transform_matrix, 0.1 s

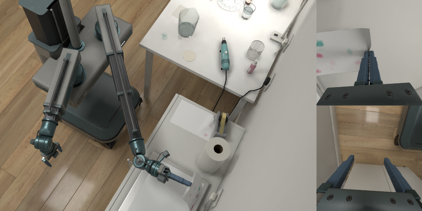R 197 -570 717, 0 0 -100, 0 100 0, 80. L 855 -422 1023, 96 1 29, -29 0 96, 1. Camera 811 -786 2423, -16 40 -90, 87 49 6
right matrix: -1.000 0.001 0.000 0.197 0.001 1.000 0.003 -0.570 0.000 0.003 -1.000 0.717; gripper: 0.080
left matrix: -0.006 -0.287 0.958 0.855 1.000 -0.002 0.006 -0.422 0.000 0.958 0.287 1.023; gripper: 0.001

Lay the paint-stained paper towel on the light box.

right matrix: -1.000 0.001 0.000 0.197 0.001 1.000 0.002 -0.570 0.000 0.002 -1.000 0.717
left matrix: -0.006 -0.157 0.988 0.812 1.000 -0.004 0.005 -0.423 0.003 0.988 0.157 0.992; gripper: 0.000
